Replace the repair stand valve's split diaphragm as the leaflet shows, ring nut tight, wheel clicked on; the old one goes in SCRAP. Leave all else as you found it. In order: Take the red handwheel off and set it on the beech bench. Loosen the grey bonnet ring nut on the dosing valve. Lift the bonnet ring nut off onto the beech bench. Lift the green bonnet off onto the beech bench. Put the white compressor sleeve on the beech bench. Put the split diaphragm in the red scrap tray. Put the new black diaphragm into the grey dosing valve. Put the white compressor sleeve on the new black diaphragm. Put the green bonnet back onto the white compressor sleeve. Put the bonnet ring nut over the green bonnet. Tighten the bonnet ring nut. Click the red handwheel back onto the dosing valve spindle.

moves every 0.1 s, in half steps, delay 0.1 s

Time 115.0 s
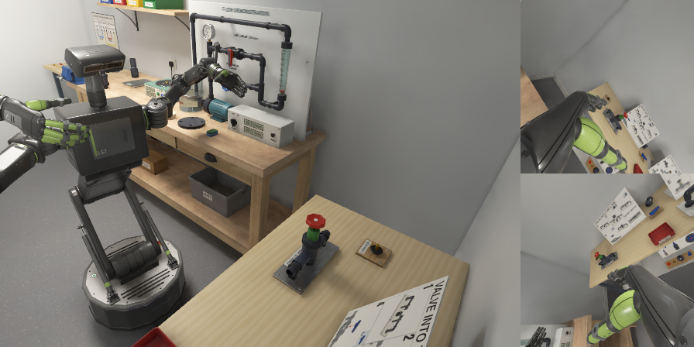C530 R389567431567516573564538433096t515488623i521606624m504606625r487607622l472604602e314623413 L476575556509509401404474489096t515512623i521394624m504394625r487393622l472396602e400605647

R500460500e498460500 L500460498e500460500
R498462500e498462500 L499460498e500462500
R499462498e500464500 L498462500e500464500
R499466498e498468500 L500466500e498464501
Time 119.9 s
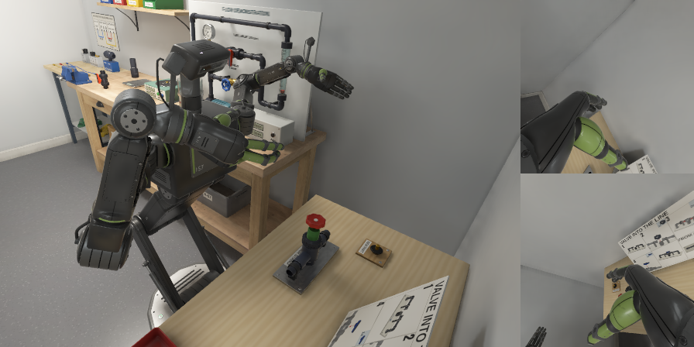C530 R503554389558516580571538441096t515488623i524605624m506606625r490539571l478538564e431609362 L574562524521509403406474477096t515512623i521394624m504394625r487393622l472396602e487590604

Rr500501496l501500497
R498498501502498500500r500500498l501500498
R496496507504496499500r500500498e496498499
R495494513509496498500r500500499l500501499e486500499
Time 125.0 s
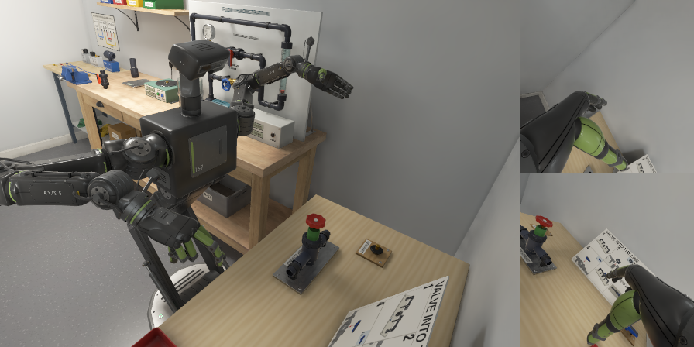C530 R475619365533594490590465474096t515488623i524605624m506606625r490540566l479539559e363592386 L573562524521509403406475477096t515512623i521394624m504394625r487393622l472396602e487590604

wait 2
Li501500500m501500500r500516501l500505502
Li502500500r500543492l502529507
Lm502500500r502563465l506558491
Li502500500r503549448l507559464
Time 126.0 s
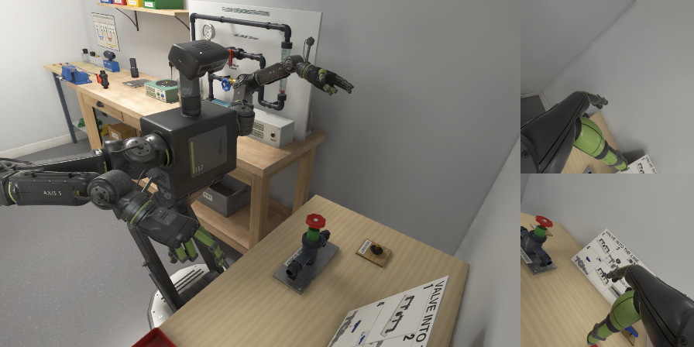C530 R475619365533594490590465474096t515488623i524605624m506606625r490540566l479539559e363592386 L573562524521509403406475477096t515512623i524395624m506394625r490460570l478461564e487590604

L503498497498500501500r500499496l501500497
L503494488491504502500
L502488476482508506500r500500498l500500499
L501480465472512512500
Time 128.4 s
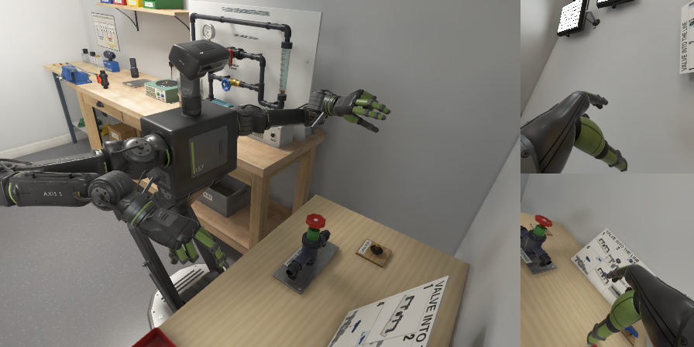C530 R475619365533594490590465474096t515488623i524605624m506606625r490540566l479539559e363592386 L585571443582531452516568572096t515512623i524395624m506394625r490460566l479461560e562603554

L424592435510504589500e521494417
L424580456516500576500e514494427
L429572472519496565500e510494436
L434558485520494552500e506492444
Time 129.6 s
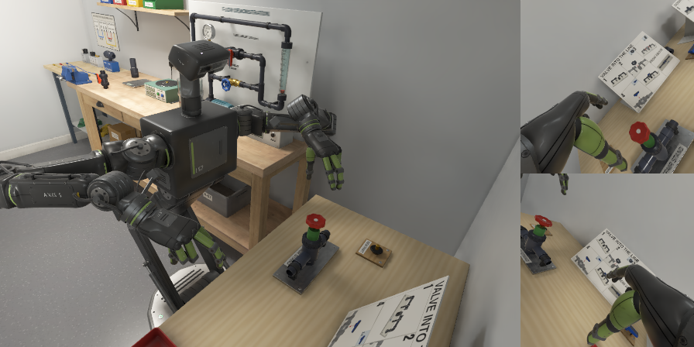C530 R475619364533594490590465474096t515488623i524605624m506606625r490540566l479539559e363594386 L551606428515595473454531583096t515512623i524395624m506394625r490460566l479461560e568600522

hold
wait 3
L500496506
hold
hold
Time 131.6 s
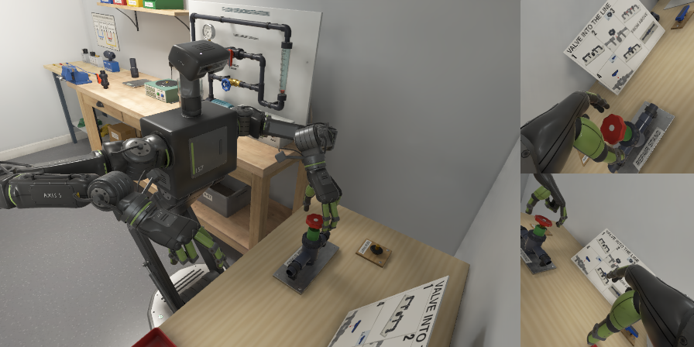C530 R475619364533594490590465474096t515488623i524605624m506606625r490540566l479539559e363594386 L550631418500600500451499587080t515501624i524406626m507406625r490460566l479461560e565607507

L500510502
hold
hold
Lt500497500i500503500m500504500
Lt500495500i500504500m500505500
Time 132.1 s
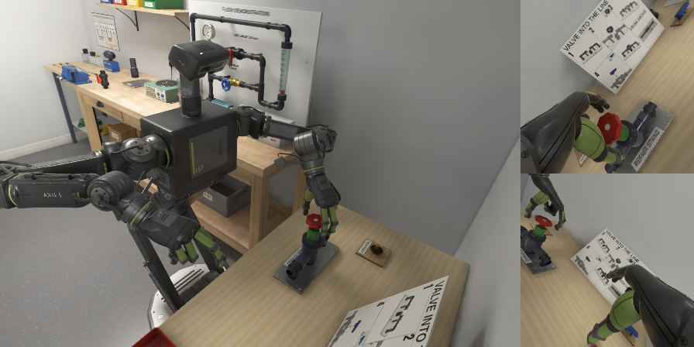C530 R475619364533594490590465474096t515488623i524605624m506606625r490540566l479539559e363593386 L550634418500600500451500587080t515501624i524406626m506406625r490460566l479461560e565609507

Li500504500m500505500
Lt500495500i500504500m500505500
Lt500495500i500504500m500505500
Lt500495500i500504500m500505500
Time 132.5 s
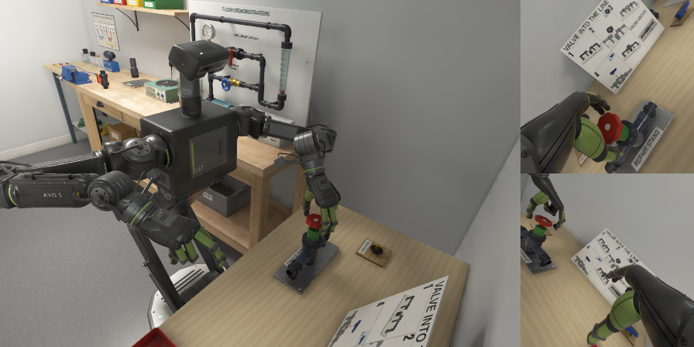C530 R475619364533594490590465474096t515488623i524605624m506606625r490540566l479539559e363593386 L550634418500600500451500587068t515495624i524411626m506412625r490460566l479461560e565609507

Lt500496500i500504500m500505500
Lt500496500i500504500m500505500
Lt500496500i500505500m500505500
Lt500496500i500505500m500505500
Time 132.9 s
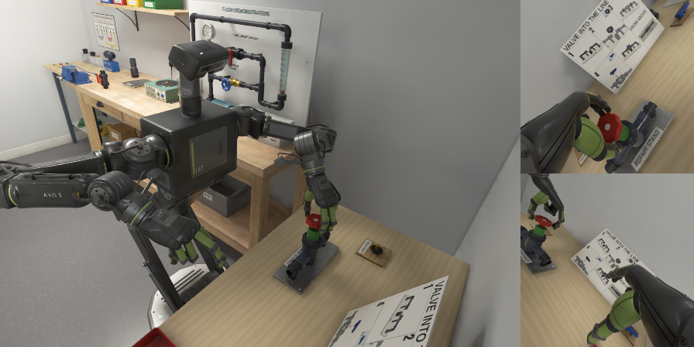C530 R475619364533594490590465474096t515488623i524605624m506606625r490540566l479539559e363593386 L550634418500600500451500587058t515490624i524416626m506418625r490460566l479461560e565609507

Lt500496500i500505500m500505500
Lt500501500i500505500m501500500
Li500505500
Lt500496500i500502500m500503500
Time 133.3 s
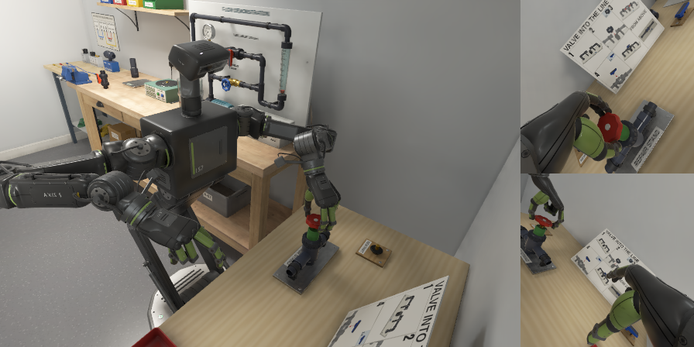C530 R475619364533594490590465474096t515488623i524605624m506606625r490540566l479539559e363593386 L550634418500600500451500587054t515490624i524422626m506421626r490460566l479461560e565609507

Lt501476496i499509498m499512497r500499498l500500498
Lt503459489i498517496m499519494r500500497l501500497
Lt504452484i498522494m499522492r500500497
L499496504t504454485m500523492r500500497l501499497
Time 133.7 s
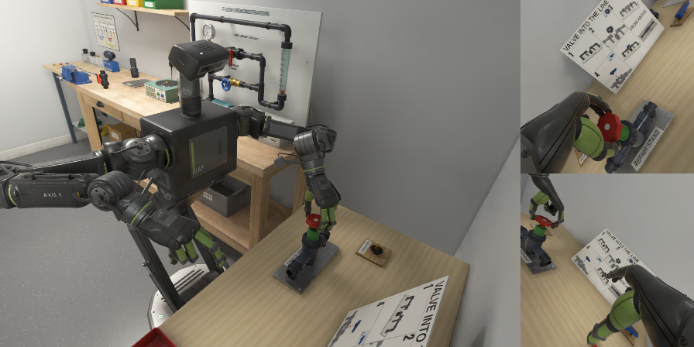C530 R475619364533594490590465474096t515488623i524605624m506606625r490540566l479539559e363593386 L550634418500600500451500587049t515486624i524423625m506422625r490460564l479461557e565609507

L499494504t504453484i498525494m500525491r500500497
L501490502l500500498
L501488502i497524494r500500497l500500498
L500484502
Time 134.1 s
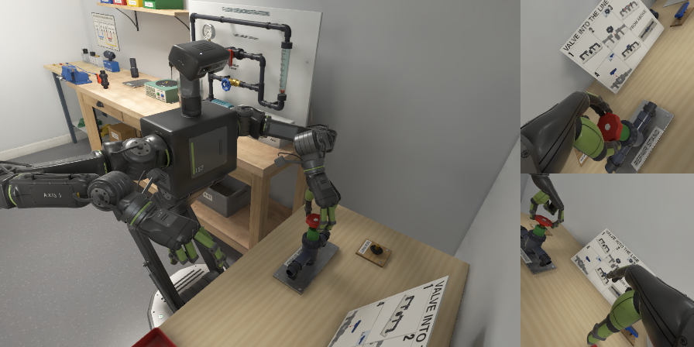C530 R475619364533594490590465474096t515488623i524605624m506606625r490540566l479539559e363593386 L550633418500600501451499587048t515487624i525424625m507423625r490460560l479460555e565609507

L499480504r500499497l500499498
L499484504
L499486504
L500490502t506453483r500499499l500499499
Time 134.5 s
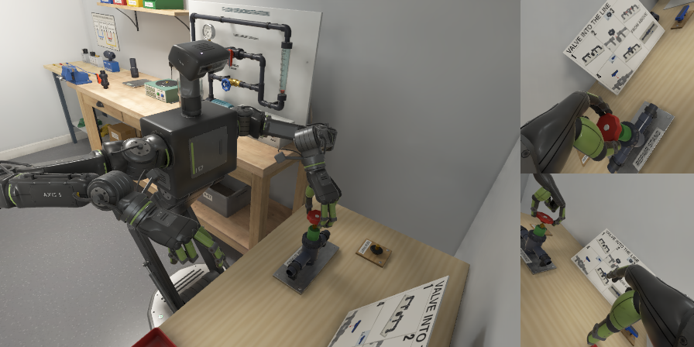C530 R475619365533594490590465474096t515488623i524605624m506606625r490540566l479539559e363593386 L550630418500600500451500587048t514486624i524425625m507423625r490459557l478459552e565608507

hold
hold
Lr499499499l500499499
L501498504t504454484i497522495m499524492
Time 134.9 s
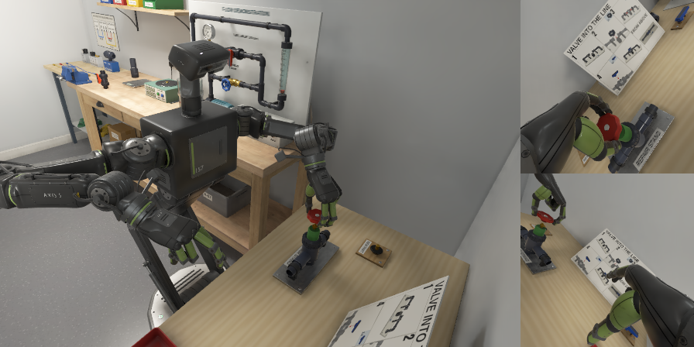C530 R475619364533594490590465474096t515488623i524605624m506606625r490540566l479539559e363593386 L550629418500600500451500587048t516486624i524425625m507423625r490458557l478459552e565607506

L509486513t503458487i498520496m499522493r499499499
L520470526t503460488i498518496m499521493r500499499e506478524
L540474545t503462489i498518496m500520494e511484548
Re500500500 L557490562t502464490i498517496m500519494
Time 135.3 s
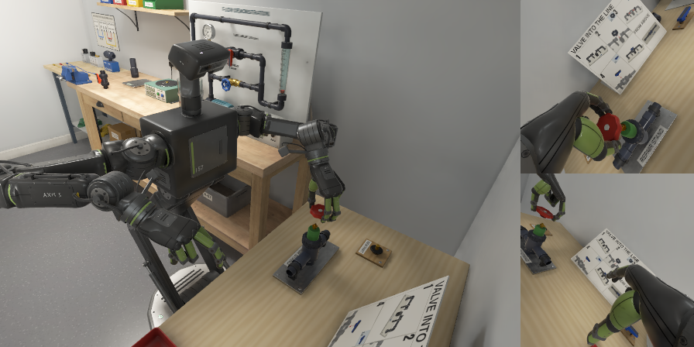C530 R475619364533594490590465474096t515488623i524605624m506606625r490540566l479539559e363593386 L553626421500600500451500587048t516486624i524424625m506422625r490457556l478458551e566605509

L564512572
L567520571t502465491i498516497
L563536570m500518495
L561540567t502466492
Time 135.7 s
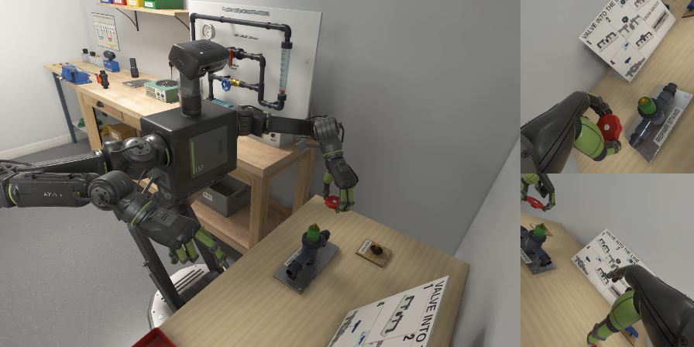C530 R475619365533594490590465474096t515488623i524605624m506606625r490540566l479539559e363593386 L567629436500600500451500587048t516486624i524424625m506422625r490457556l478458551e568607526

L560546565
L560546565
L560546565
L560546565
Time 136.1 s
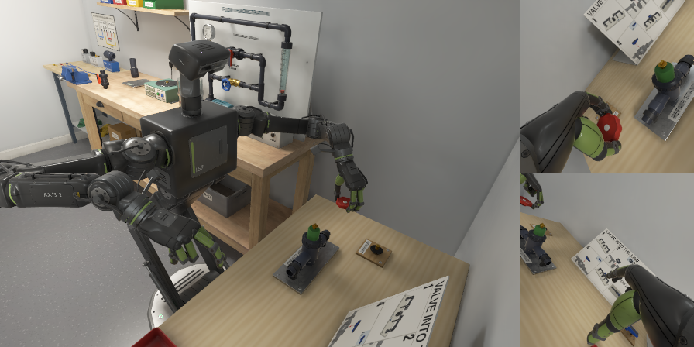C530 R475619364533594490590465474096t515488623i524605624m506606625r490540566l479539559e363593386 L580639450500600500451500587048t516487625i524424625m506423625r490457556l478458551e565612542

L560546565
L560546565
L553556559
L544566548
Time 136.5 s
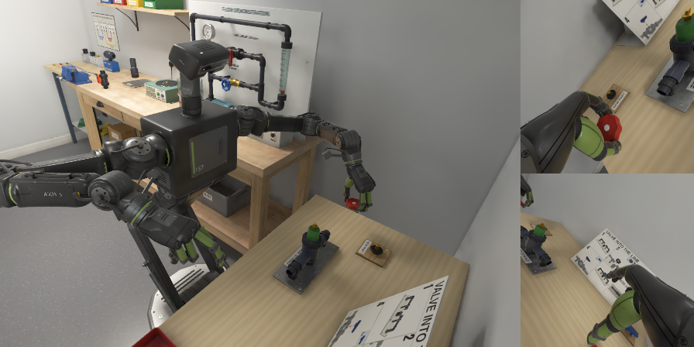C530 R475619365533594490590465474096t515488623i524605624m506606625r490540566l479539559e363593386 L593650464500600500451500587048t516487625i524425625m506423625r490457556l478458551e561614555

L528572530
L511574513e493510511
L501560504e498508501
L500540500e498510500
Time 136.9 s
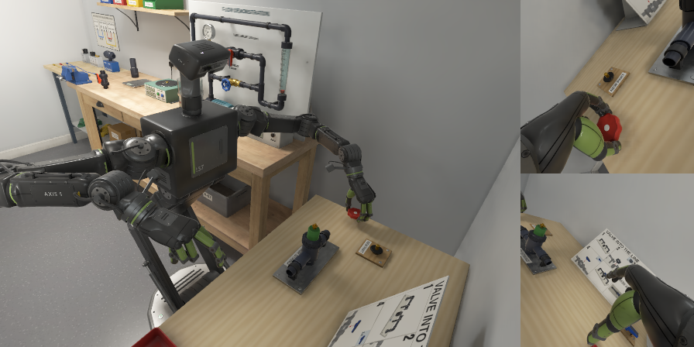C530 R475619365533594490590465474096t515488623i524605624m506606625r490540566l479539559e363593386 L598666469500600501451499587048t516487625i524425625m506423625r490457556l478458551e558617560

L498520500e498510500
hold
hold
hold
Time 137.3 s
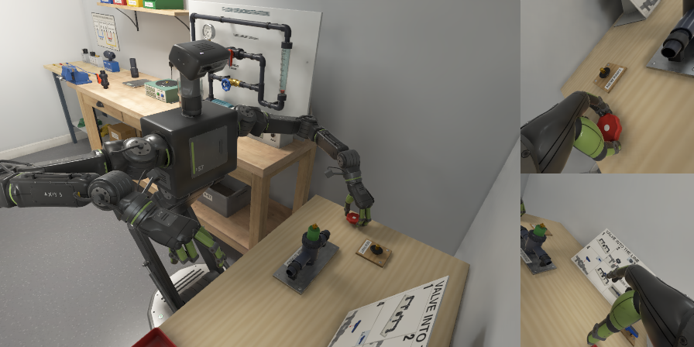C530 R475619365533594490590465474096t515488623i524605624m506606625r490540566l479539559e363593386 L598670469500600500451500587048t516487625i524425625m506423625r490457556l478458551e558619560

L498498500t501466492i498515497
Lt501471494i499513498m500515496
Lt500488499i499505499m500506499
Lt501501500i500499500m500499500
Lt501503500i500497500m500497500
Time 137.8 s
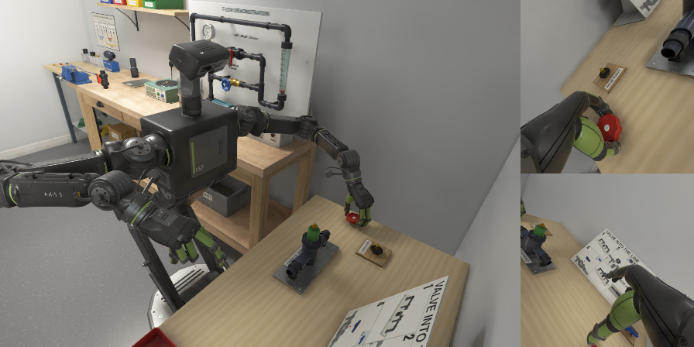C530 R475619365533594490590465474096t515488623i524605624m506606625r490540566l479539559e363593386 L598670469500600500451500587050t515488625i524424626m507422626r490457556l478458551e558619560

Lt501504500i500495500m500495500
Lt500512499i500486499m500486499r500501504l501502502
Li500485500m500487500r500501503l500501502
Lt499507500i500489500m500491500r500502507l500501504
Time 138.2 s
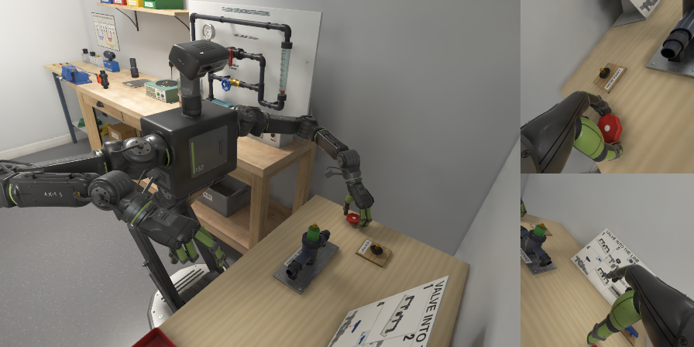C530 R475619365533594490590465474096t515488623i524605624m506606625r490540566l479539559e363593386 L598670469500600500451500587067t516496624i524414625m507413625r490458557l478459552e558619560

Li500496500m500498500r500501504l500501503
Lt500499501l501503504
L500496502r500500502l501502503
L500480502t500499500r500500502l501501504
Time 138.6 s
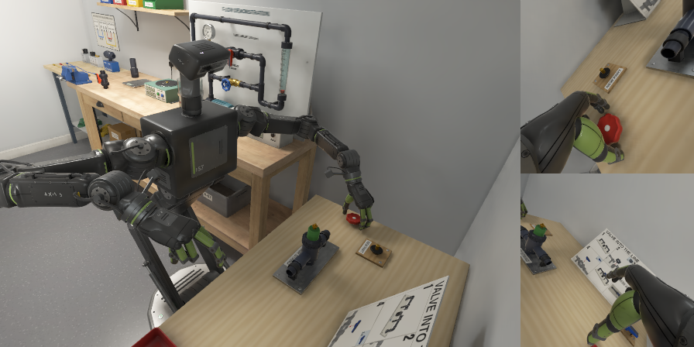C530 R475619365533594490590465474096t515488623i524605624m506606625r490540566l479539559e363593386 L598670469500600500451500587077t515500625i524407625m507408625r490459562l478461556e558619560

L498456501r500500502
L488434491500514500500r500500502
L477422478500532500500
L467430467500548500500r500500501
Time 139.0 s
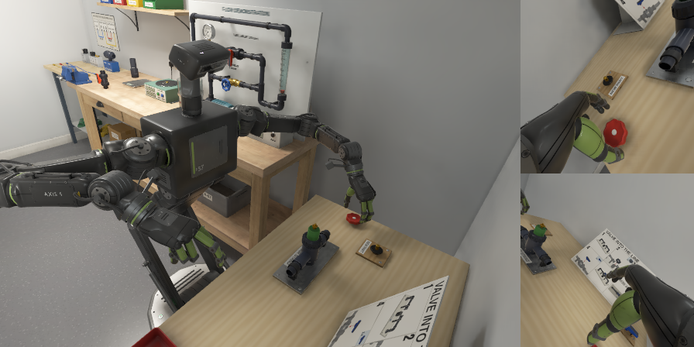C530 R475619365533594490590465474096t515488623i524605624m506606625r490540566l479539559e363593386 L597660468500600500457500590077t515499625i524407625m507408625r490459565l479461559e559617560

L460448461500558500500
L457460456500564500500
L455462456500564502500
L455462456500564502500
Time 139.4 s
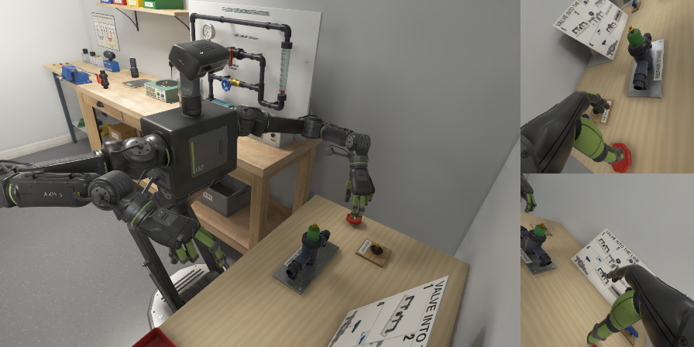C530 R475619365533594490590465474096t515488623i524605624m506606625r490540566l479539559e363593386 L588649459500600500500500600077t515499625i524407625m507408625r490459565l479461559e562616552

L455462456500564500500e517492432
L455462456500564500500e517484424
L457462456500564500500
L455464458500564500500
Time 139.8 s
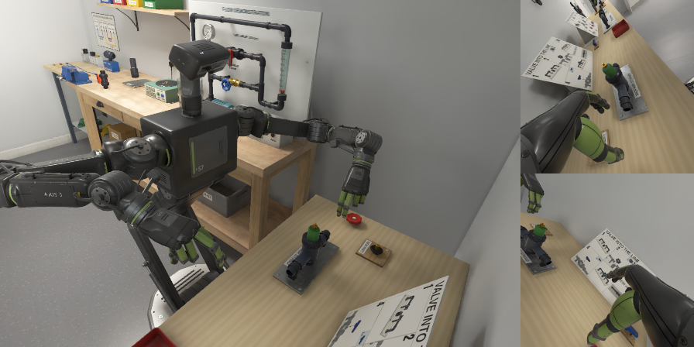C530 R475620365533594490590466474096t515488623i524605624m506606625r490540566l479539559e363593386 L579641449500600500547500588077t515499625i524407625m507408625r490459565l479461559e566614537

L455462458500564500500
L457462458500564498500
L457464456500564498500
L455466456500564500500
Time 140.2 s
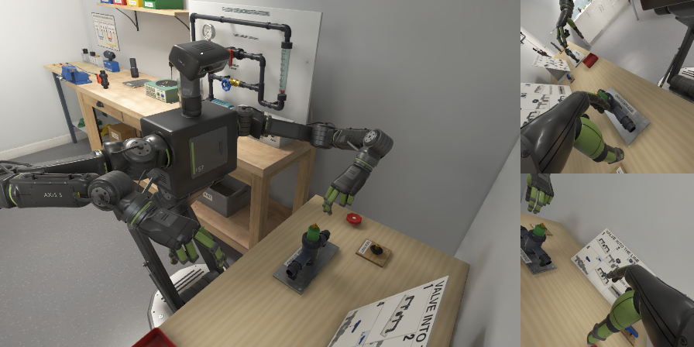C530 R475619364533594490590465474096t515488623i524605624m506606625r490540566l479539559e363593386 L569634439500600500583500556077t515499625i524407625m507408625r490459565l479461559e567610517

L455470458500564500500e477460403
Re500498500 L455478458500564500500e471446412
L457484458500564500500e462440414
L460490463500558500500e457450417
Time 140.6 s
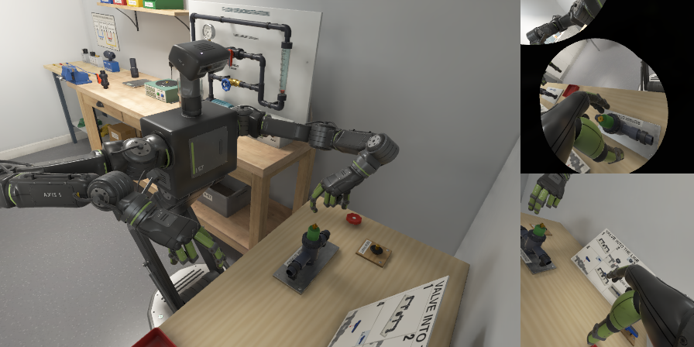C530 R475619364533594490590465474096t515488623i524605624m506606625r490540566l479539559e362593386 L560628429500600500599500510077t515499625i524407625m507408625r490459565l479461559e562602496

L463496466500552500500e453452426
L467512469500548500500e449456431
L472538472498544500500e455480443
L477570478498536500500e464512454
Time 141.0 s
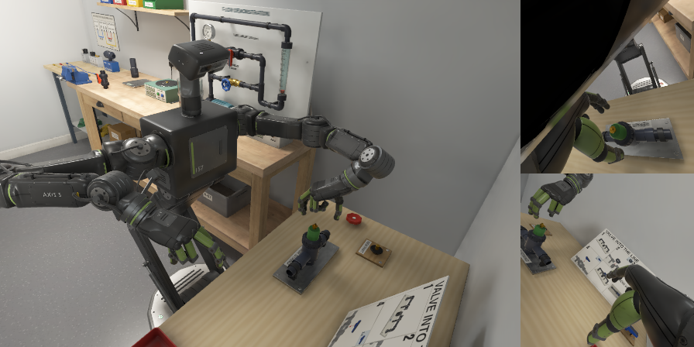C530 R475619364533594490590465474096t515488623i524605624m506606625r490540566l479539559e363593386 L552630420500600500596500472077t515499625i524407625m507408625r490459565l479461559e552591480

L488584491500520500500e484528475
L498580501
L501558504
L499536504
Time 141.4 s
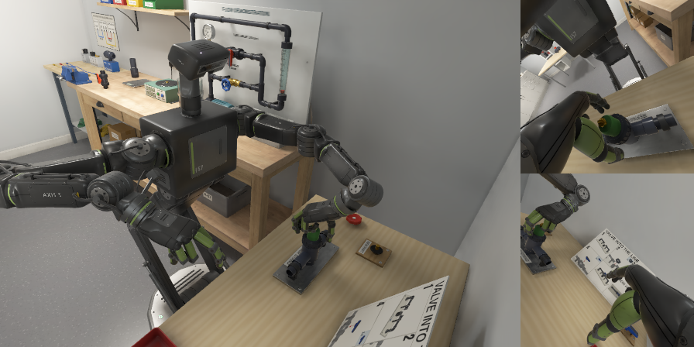C530 R475619364533594490590465474096t515488623i524605624m506606625r490540566l479539559e363593386 L550647418500600501591501460077t515499625i524407625m507408625r490459565l479461559e548596474

L498514501
L498502501
hold
hold
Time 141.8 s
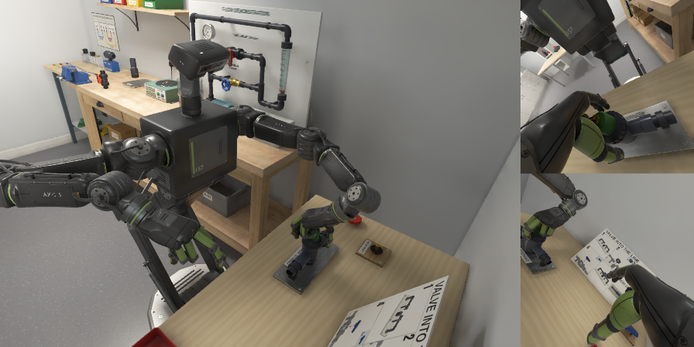C530 R475619364533594490590465474096t515488623i524605624m506606625r490540566l479539559e362593386 L549650418500600501591500460077t515499625i524407625m507408625r490459565l479461559e549599474

Lt500496500i500506500m500505500
hold
Lt500496500i500506500m500505500
Lt500496500i500506500m500505500
Lt500496500i500506500m500505500
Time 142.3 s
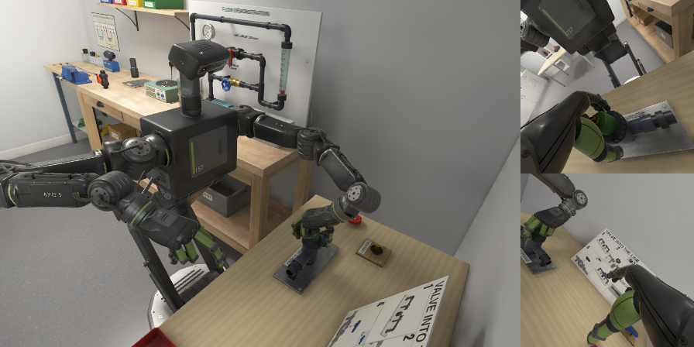C530 R475619364533594490590465474096t515488623i524605624m506606625r490540566l479539559e363593386 L550650418500600500592500460068t515496625i524413625m507412625r490459565l479461559e549598474

Lt500496500i500505500m500505500
Lt500496500i500505500m500505500
Lt500496500i499500500m500505500
Lt500496500m500501500
